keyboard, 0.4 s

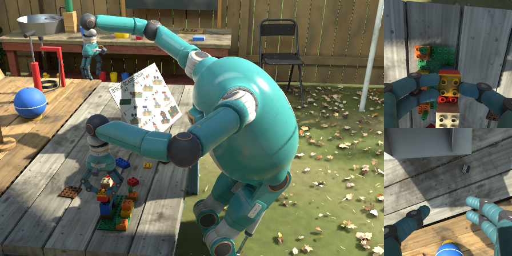R -447 608 1844, 0 100 -1, -40 -1 -92, 54, tips 0 -36 146, 12 35 147, -12 35 146. L -283 775 1140, -1 100 -4, -100 -1 8, 25, tips 0 23 129, 12 -19 131, -12 -19 130. Base. Camera 887, 0 43 90, 100 0 0

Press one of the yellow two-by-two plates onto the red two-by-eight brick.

R> x1 L> r3 z12 thumb 0 9 1 index 0 -10 0 middle 0 -8 0
